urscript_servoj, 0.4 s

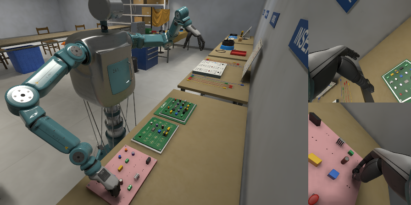R joints 41 74 -76 85 43 -16 45, 442 -488 16, 3 0 -100, 100 -2 3, 9, tips 15 28 125, 16 61 126, 6 43 74. L joints 78 60 -33 109 70 -105 34, 471 349 448, 0 0 -100, -100 0 0, 96, tips 15 12 123, 21 -106 124, 4 -106 125. Torso joints 387. Base. Camera 754 -714 682, -40 75 -53, 88 48 1
servoj([0.7130, 1.2907, -1.3332, 1.4816, 0.7442, -0.2811, 0.7883]) # right
rq_move(232) # right
set_thumb([0.015, 0.028, 0.125]) # right
set_index([0.016, 0.061, 0.126]) # right
set_middle([0.006, 0.043, 0.074]) # right
servoj([1.3647, 1.0433, -0.5694, 1.9025, 1.2143, -1.8307, 0.5908]) # left
rq_move(0) # left
set_thumb([0.015, 0.012, 0.123]) # left
set_index([0.021, -0.106, 0.124]) # left
set_middle([0.004, -0.106, 0.125]) # left
set_torso([0.387])
set_base([0.000, 0.000, 0.0000])

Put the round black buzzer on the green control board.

servoj([0.7257, 1.3205, -1.3270, 1.5283, 0.7552, -0.3066, 0.7854]) # right
rq_move(255) # right
set_thumb([0.016, 0.040, 0.121]) # right
set_index([0.017, 0.052, 0.123]) # right
set_middle([0.006, 0.043, 0.068]) # right
servoj([1.3646, 1.0441, -0.5688, 1.9030, 1.2150, -1.8308, 0.5908]) # left
